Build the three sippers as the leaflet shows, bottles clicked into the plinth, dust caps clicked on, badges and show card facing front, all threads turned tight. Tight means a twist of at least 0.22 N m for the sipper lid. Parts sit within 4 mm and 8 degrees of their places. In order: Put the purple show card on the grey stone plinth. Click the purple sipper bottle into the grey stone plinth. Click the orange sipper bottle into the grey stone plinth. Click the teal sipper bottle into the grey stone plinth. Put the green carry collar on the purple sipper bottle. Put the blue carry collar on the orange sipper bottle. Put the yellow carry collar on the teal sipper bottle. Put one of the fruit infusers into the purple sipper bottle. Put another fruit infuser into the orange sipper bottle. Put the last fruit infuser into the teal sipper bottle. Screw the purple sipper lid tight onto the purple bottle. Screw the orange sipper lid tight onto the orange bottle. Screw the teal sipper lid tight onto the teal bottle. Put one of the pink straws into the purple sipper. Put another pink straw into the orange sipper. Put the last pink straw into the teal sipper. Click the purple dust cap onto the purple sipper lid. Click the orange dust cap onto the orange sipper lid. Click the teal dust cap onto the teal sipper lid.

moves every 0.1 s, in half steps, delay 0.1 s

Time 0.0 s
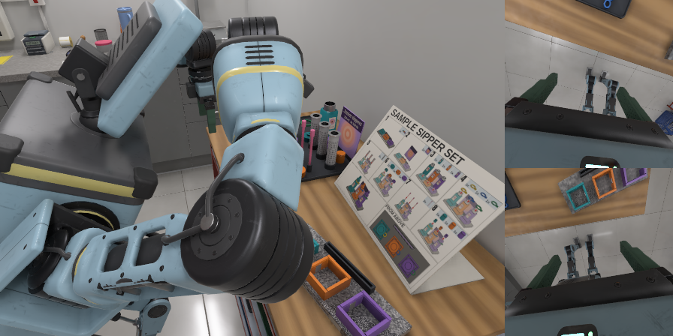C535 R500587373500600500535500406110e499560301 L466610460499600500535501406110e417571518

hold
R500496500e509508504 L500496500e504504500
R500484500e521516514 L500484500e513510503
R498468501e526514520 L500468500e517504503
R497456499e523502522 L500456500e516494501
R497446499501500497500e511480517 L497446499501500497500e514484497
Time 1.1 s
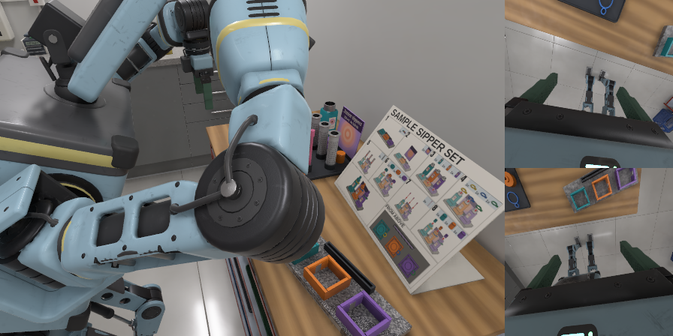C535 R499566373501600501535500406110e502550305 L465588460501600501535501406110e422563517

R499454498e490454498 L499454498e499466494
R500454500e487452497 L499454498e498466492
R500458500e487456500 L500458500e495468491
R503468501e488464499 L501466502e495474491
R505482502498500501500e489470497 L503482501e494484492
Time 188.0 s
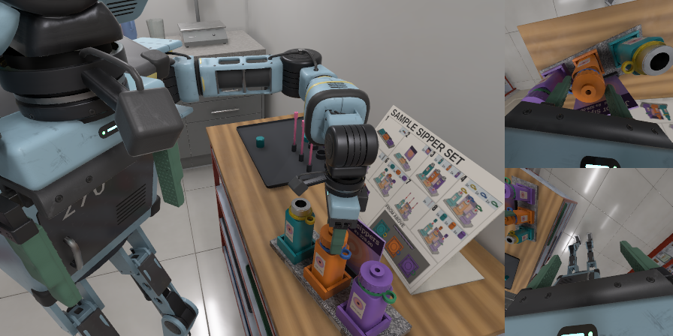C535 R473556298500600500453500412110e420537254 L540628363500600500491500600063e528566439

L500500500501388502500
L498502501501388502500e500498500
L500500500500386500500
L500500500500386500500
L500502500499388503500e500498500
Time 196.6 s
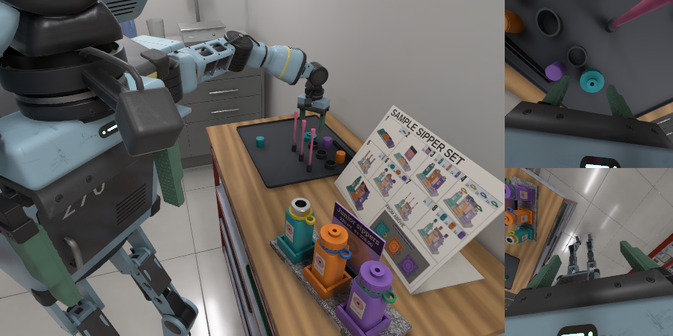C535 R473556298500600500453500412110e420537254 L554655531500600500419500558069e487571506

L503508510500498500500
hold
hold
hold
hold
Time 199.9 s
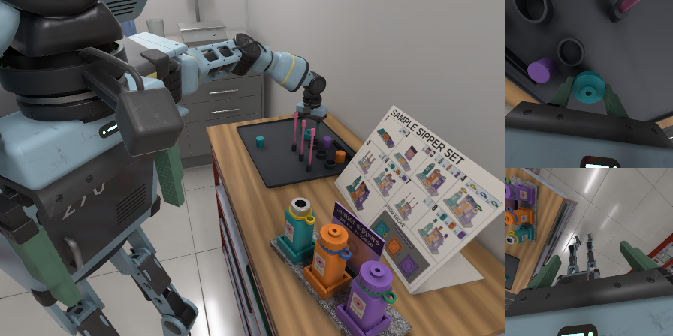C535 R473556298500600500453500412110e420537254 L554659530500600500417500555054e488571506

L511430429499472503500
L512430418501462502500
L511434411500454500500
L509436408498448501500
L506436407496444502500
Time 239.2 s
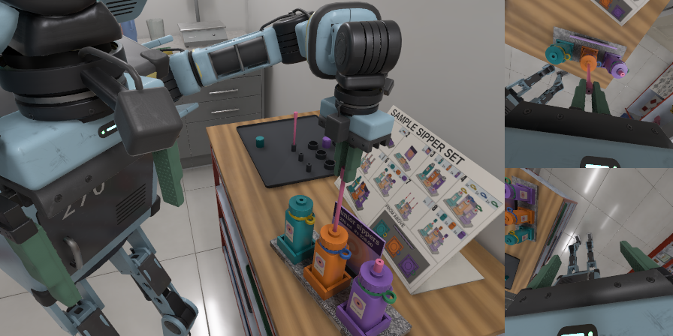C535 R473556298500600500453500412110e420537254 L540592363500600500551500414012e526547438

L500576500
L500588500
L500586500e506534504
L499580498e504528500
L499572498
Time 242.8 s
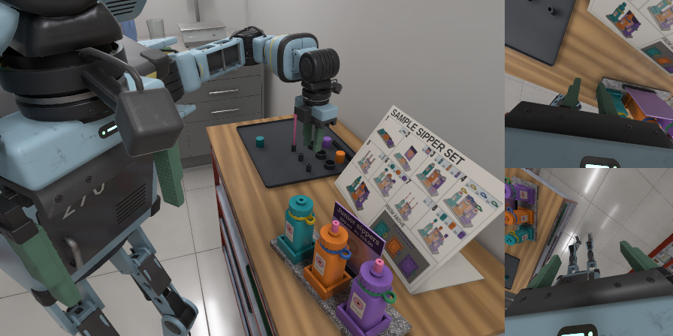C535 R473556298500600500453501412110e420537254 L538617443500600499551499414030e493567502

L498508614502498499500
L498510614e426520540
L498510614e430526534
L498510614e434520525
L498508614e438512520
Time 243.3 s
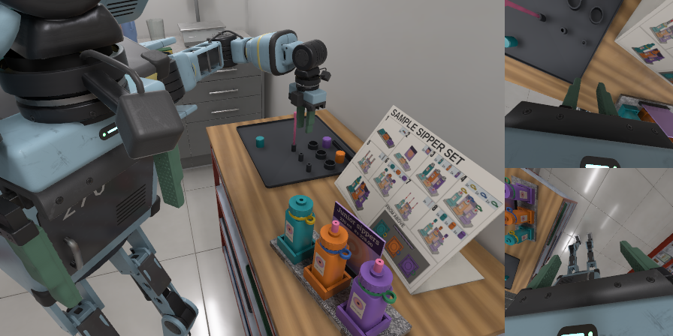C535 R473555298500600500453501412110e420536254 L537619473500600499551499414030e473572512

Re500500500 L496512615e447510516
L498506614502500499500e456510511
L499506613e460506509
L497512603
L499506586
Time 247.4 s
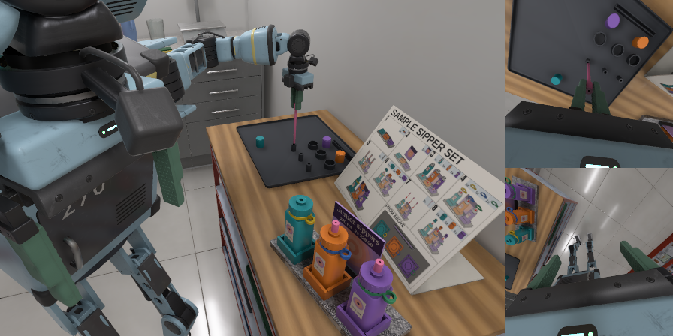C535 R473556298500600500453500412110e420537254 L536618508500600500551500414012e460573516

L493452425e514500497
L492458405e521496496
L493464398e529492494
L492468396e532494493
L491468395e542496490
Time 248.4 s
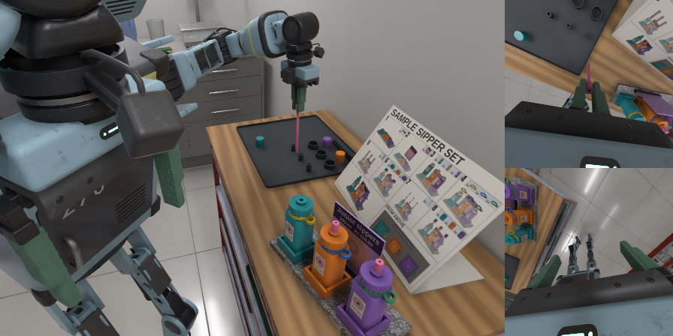C535 R473556298500600500453500412110e420536254 L531600457504600497551496414012e477569511

L484464394487500496500
L485464393485502497500
L488464394486502498500
L493464394487500502500
L494466393491500505500
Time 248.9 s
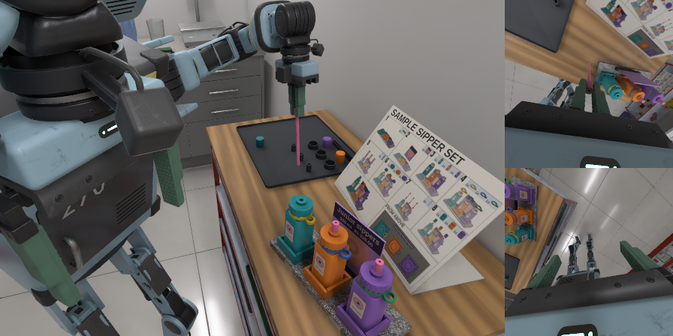C535 R473556298500600500453500412110e420536254 L527590429506599486550485415012e493563502

L498468395500500504500e583460426
L501470396509502504500e584450410
L502474398514502506500
L498480400516500505500
L497490411515500503500
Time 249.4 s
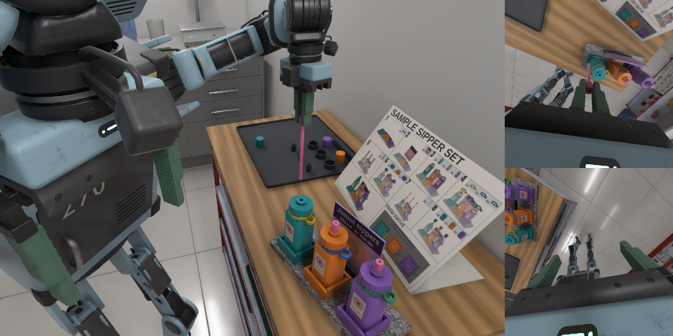C535 R473556298500600500453500412110e420536254 L527582398501600496550496414012e515552477

L497498425512500501500
L498504447
L498506465502500499500
L499506480
L501504488
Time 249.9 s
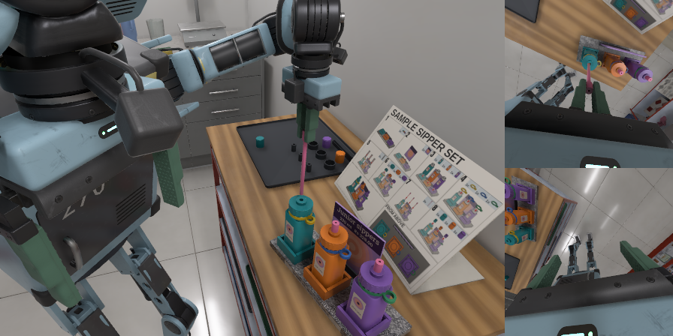C535 R473556298500600500453500412110e420537254 L526583387501600500550500414012e521548462

hold
L499500498
hold
hold
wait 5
L501506502
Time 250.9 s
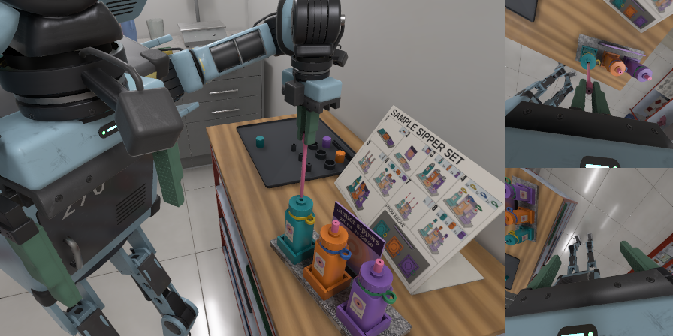C535 R473556298500600500453500412110e420537254 L526583387501600500550499414012e521548461

L504512503501500502500
L503516501
L500514500
L500512500
L500508500
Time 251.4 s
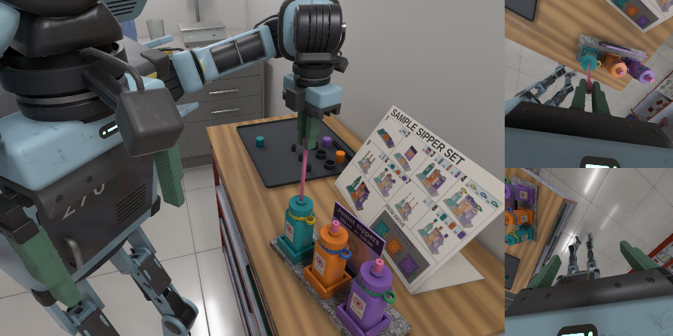C535 R473556298500600500453500412110e420537254 L526587387500600500550500414012e522550462

hold
hold
hold
L500514500
L500532500
L500556500e501520511
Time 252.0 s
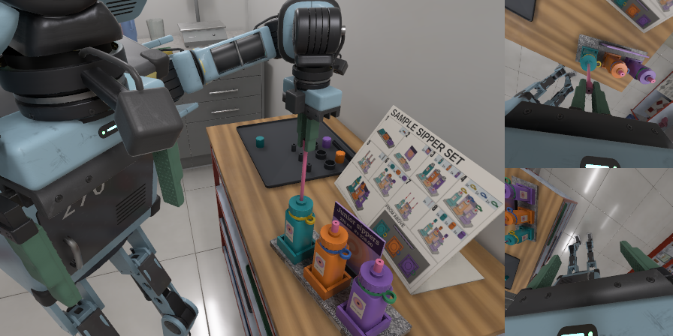C535 R473556298500600500453500412110e420537254 L526589387500600500550500414012e522552462

L499576498e502528513
L499586498e503532510
L500586500
L500580500
L499572498
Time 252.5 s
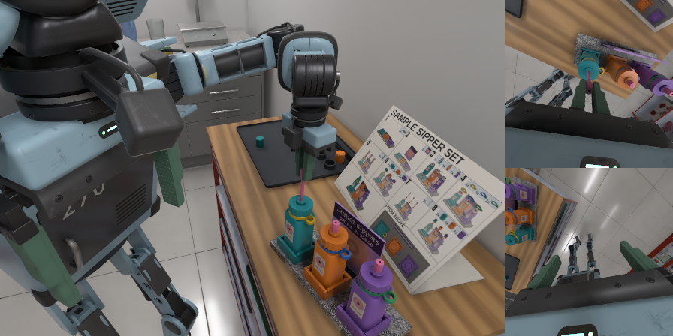C535 R473556298500600500453500412110e420537254 L526610387500600500550500413012e523560464

L499552498
L500534500
L500518500
L500510500
L500506500
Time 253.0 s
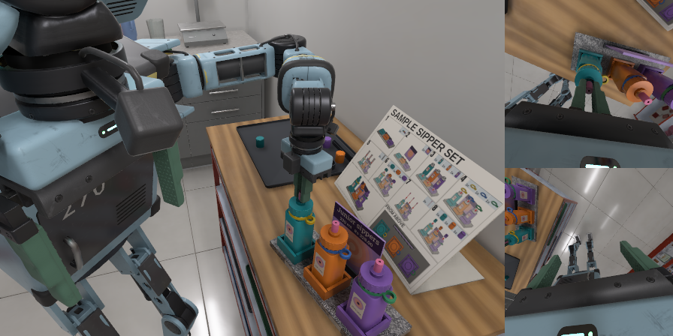C535 R473556298500600500453500412110e420537254 L526621387500600500550500413012e523564464

hold
hold
L500502500498500501514
hold
hold
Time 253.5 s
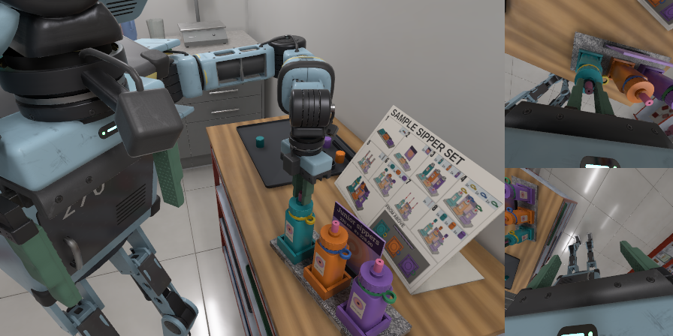C535 R473556298500600500453500412110e420537254 L526621387500600499550500413026e523564464

hold
hold
hold
L500488500
L500474500
L499464507
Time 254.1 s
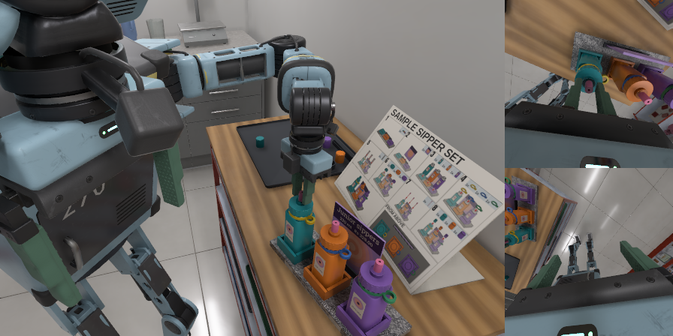C535 R473556298500600500453500412110e420537254 L526618387500600499550499413026e523563464

L498464519500500500522
L497474547e479486542
L496490576
L498510598502502499500
L501526607502504499500
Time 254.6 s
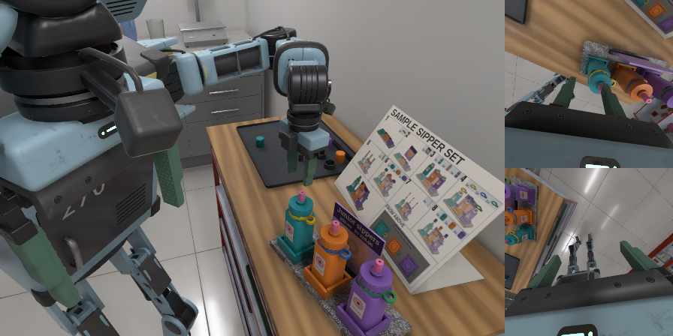C535 R473556298500600500453501412110e420537254 L526614402500600499550499413048e515562478

L504534608
L507534609500504500500
L509534610
L513534608500504500500
L519534607500504500500
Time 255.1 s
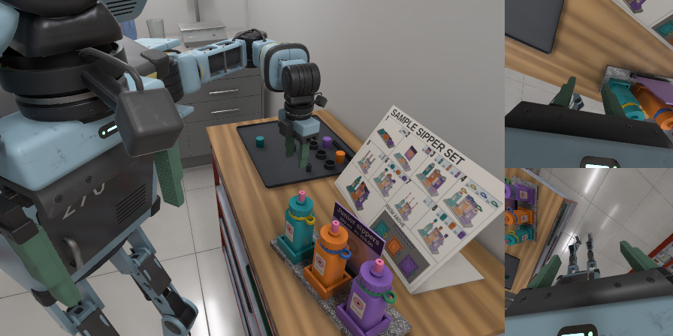C535 R473556298500600500453501412110e420537254 L527623431500600499546499411048e494567501

L523534607502504499500
L525534606502504499500
L527534605502504499500e442510532
L532534605500504500500
L537534602500506500500
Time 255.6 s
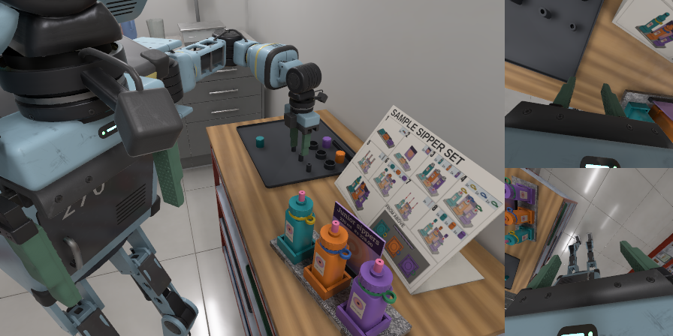C535 R473556298500600500453501412110e420537254 L535632460500600499543499410048e477569511

L539536602502506499500
L542534600502504499500
L547534600502504499500
L550534598502504499500e513506495
L555534593502504499500
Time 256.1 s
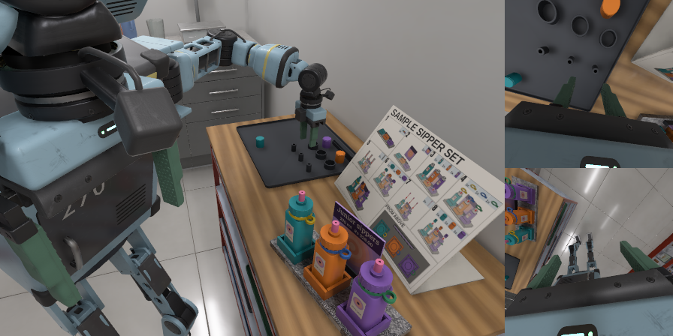C535 R473556298500600500453501412110e420537254 L546642487499600500539500408048e476569511

L558532592501504497500
L560534591
L561534588500502500500
L557530576500504500500
L553526563
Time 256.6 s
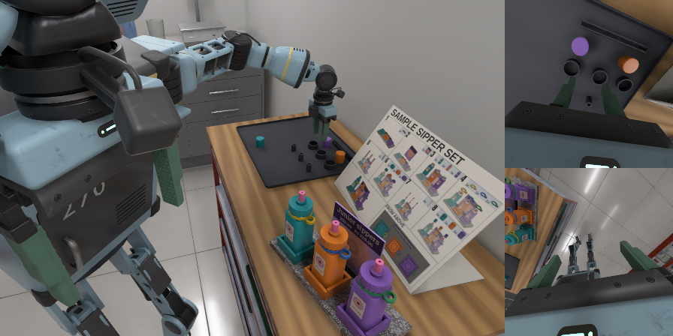C535 R473556298500600500453500412110e421537254 L562651512499600499535500407048e489571505

L539520545
L528512528
L517506516502500499500
L511504508
hold
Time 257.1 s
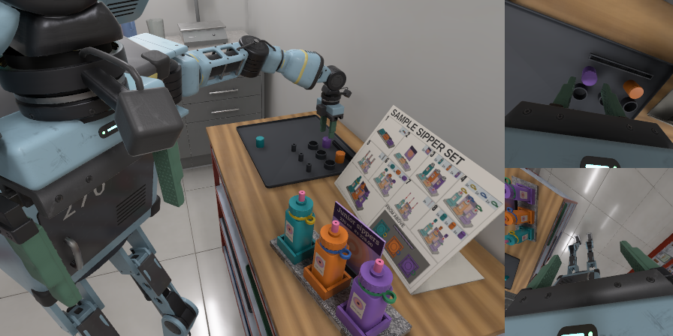C535 R473556298500600500453500412110e421537254 L568653519500600500535500406048e498573498

L501502502
hold
hold
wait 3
L502510499
L502522499500502500500
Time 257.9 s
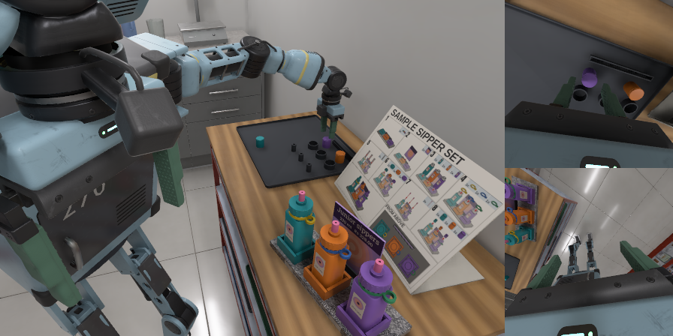C535 R473556298500600500453500412110e421537254 L568654519500600500535500406048e499573498

L502534499
L500538500e517510485
L502532499e514508484
L502522499
L500514500
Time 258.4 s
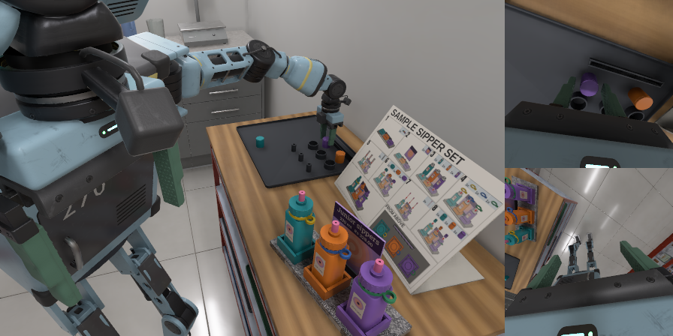C535 R473556298500600500453500412110e420537254 L568662519500600500534500406048e502576494

L500508500
hold
hold
L500500500500500500460
L500500500500500500460
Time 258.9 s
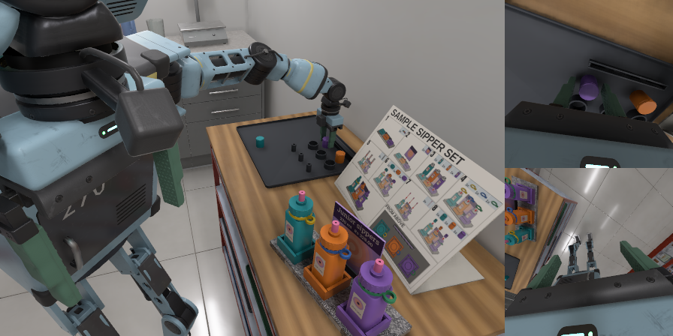C535 R473556298500600500453500412110e420537254 L568664518500600500534500406047e503577494

L500500500500500500460
L500500500500500500467
hold
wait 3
L500488500
L499474498
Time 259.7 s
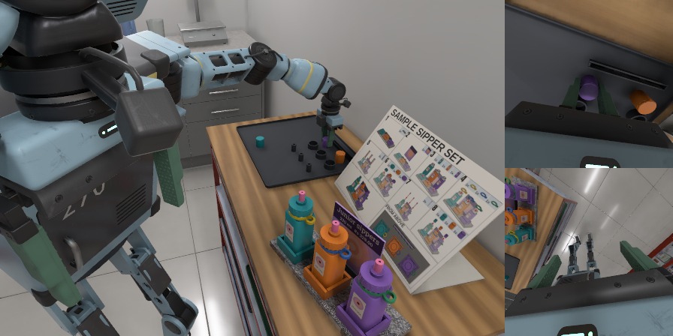C535 R473556298500600500453500412110e420537254 L568663518500600500534500406031e502576494

L498460483
L496452462
L494452431500498500500
L492458405
L491466395
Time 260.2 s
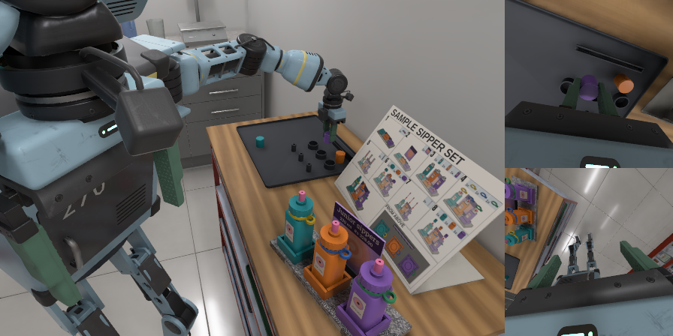C535 R473556298500600500453500412110e420537254 L567651505500600500535500406031e494571501

L492470392498498501500
L492472392498496501500
L491470390
L489470391498498501500
L490472393
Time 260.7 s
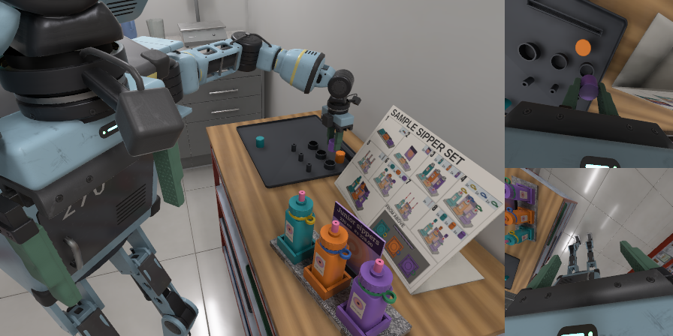C535 R473556298500600500453500412110e420537254 L565643476501600500537500407031e494570501

L492472392501496502500
L492472392501496502500e534488474
L492470392498496501500
L490470393498496501500
L489472391
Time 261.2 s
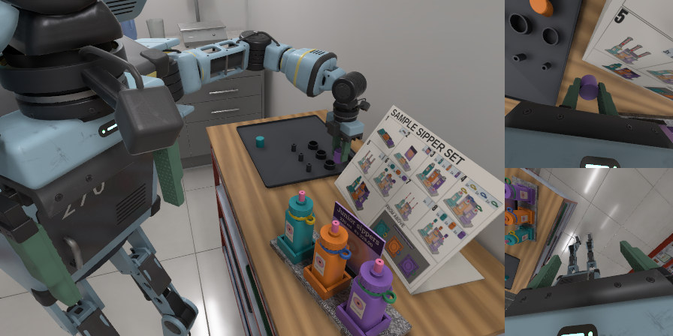C535 R473556298500600500453500412110e420536254 L562636447500600500541500409031e503567494

L492472392500496500500
L492470392e542482451
L490472393498496501500
L490470393
L490470393500496500500
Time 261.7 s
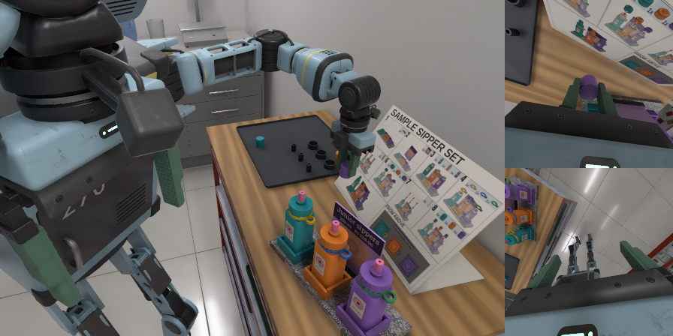C535 R473556298500600500453500412110e420537254 L560628418500600500544500410031e515564480

L492470392500496500500
L492470392e539478422
L492472392498498501500e534476417
L492470392500496500500
L490470393500496500500
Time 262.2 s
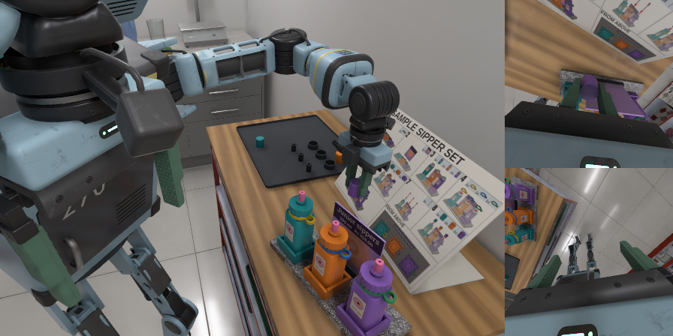C535 R473555298500600500453500412110e420536254 L558620389500600500547500412031e524559458

L490474393500496500500
L492472392
L492472392497498499500e509484403
L490474393e503482400
L491476395500498500500e494486397
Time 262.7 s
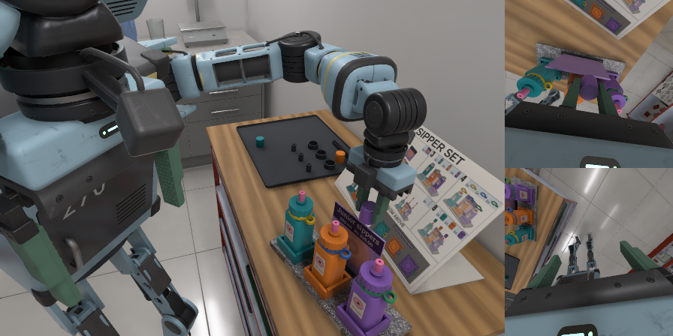C535 R473556298500600500453500412110e421537254 L555612357500600500549500413031e528555432

L491482403500498500500
L493492420
L495500442
L498500461499498498500
L499502476
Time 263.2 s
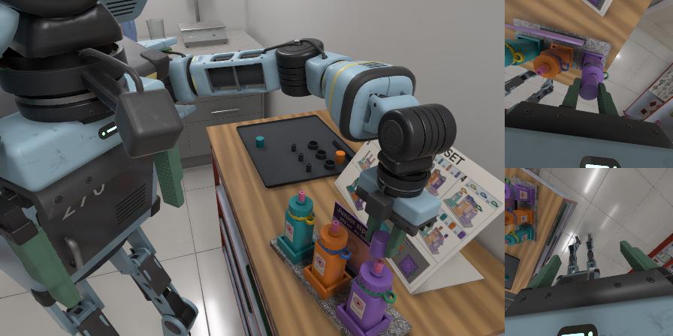C535 R473556298500600500453500412110e420537254 L554610341500600500550500414031e525555412

L500502487
hold
hold
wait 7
L500510500503500496500
L500520500504500494500
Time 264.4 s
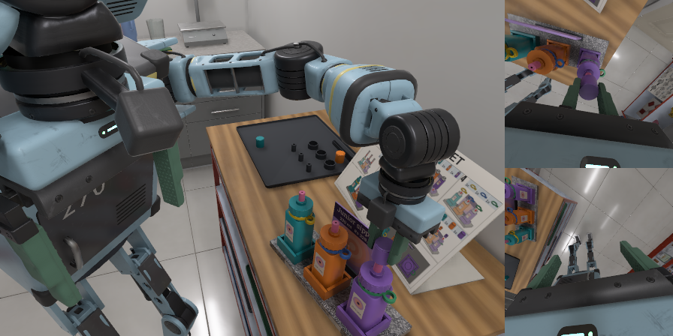C535 R473556298500600500453500412110e420537254 L554611339501600500551500414031e524556411

L497530499505500493500
L497532499506500490500
L499528498
L500518500
L500512500
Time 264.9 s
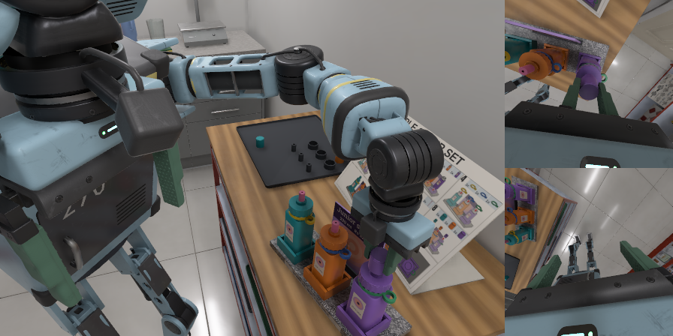C535 R473556298500600500453500412110e420537254 L553618339507600504551500414031e524558410

L500508500
hold
hold
hold
L500506500
L500514500
